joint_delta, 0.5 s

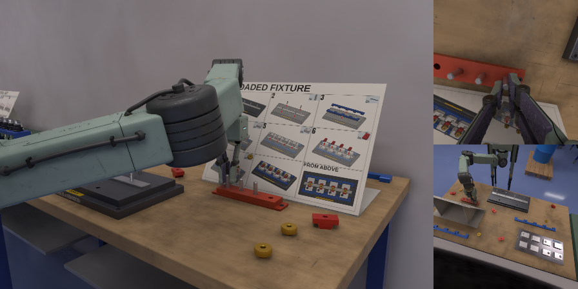R joints 63 102 -82 84 -79 99 -158, 757 -195 907, 0 0 -100, 0 100 0, 9. Torso joints 596. Base. Camera 32 -540 1164, 87 45 -22, 46 -89 -2

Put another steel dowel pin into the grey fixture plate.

R487538528461528540487491
